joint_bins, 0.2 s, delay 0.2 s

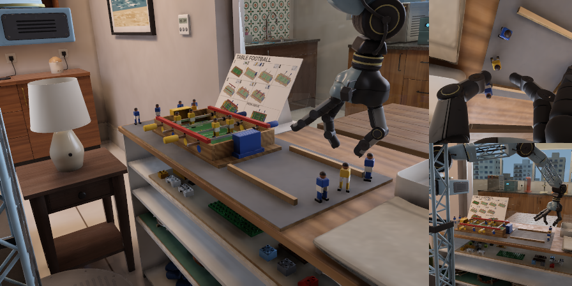R joints 54 73 22 61 -20 56 -143, 690 -547 132, -5 15 -99, -33 93 15, 35, tips 0 -30 176, 30 122 159, 0 28 178, -30 124 157. Torso joints 731. Base. Camera 53 -1098 420, 44 84 -32, 88 -48 -6

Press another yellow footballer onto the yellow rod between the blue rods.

128 128 128 128 128 128 128 58 128 128 128 128 128 128 128 128 128 128 128 128 128 128 128 128
